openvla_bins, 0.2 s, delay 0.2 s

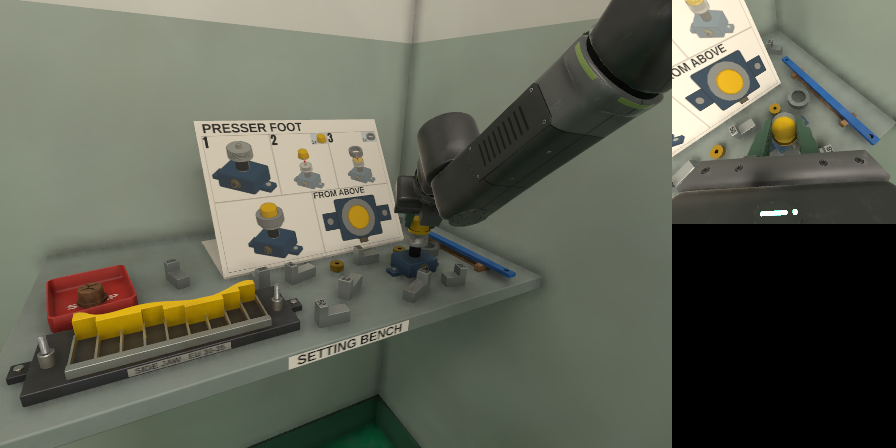R 155 -6 676, 4 40 92, 100 6 -7, 32. Camera 331, 3 -94 -34

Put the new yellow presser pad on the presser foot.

128 127 131 128 128 128 2
